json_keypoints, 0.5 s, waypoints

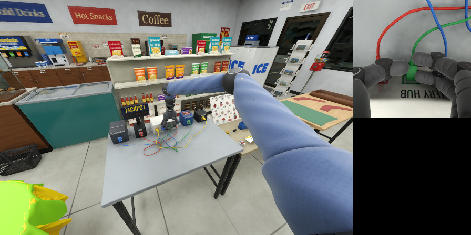R 930 -163 50, -1 4 -100, -15 99 4, 7, tips 0 -17 158, 15 9 161, -15 16 159. Base. Head -14 33. Camera 140 -27 686, 81 -20 -55, -24 -97 0
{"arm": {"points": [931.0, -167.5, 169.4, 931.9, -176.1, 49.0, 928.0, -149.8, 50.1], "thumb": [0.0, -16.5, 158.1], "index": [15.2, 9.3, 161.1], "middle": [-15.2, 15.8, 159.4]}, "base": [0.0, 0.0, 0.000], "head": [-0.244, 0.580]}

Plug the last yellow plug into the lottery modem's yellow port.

{"arm": {"points": [930.2, -166.9, 166.5, 930.3, -172.1, 46.2, 927.4, -152.4, 47.0], "thumb": [0.0, 8.5, 141.1], "index": [15.2, -11.7, 146.1], "middle": [-15.2, -6.2, 147.3]}, "base": [0.5, 0.1, 0.001]}
